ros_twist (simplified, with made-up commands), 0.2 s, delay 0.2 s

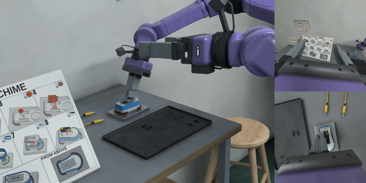R 644 -259 80, 26 37 -89, 80 -60 -1, 4. L 473 325 425, 92 -39 -8, -40 -90 -17, 94. Base. Camera 375 1195 684, 15 -91 -37, -99 -15 -4

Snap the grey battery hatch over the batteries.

right_twist: {linear: {x: 0.001, y: -0.001, z: -0.011}, angular: {x: 0.00, y: 0.00, z: 0.00}}
right_gripper: {position: 0.000}
left_twist: {linear: {x: 0.000, y: 0.000, z: 0.000}, angular: {x: 0.00, y: 0.00, z: 0.00}}
left_gripper: {position: 0.094}
cmd_vel: {linear: {x: 0.000, y: 0.000}, angular: {z: 0.00}}
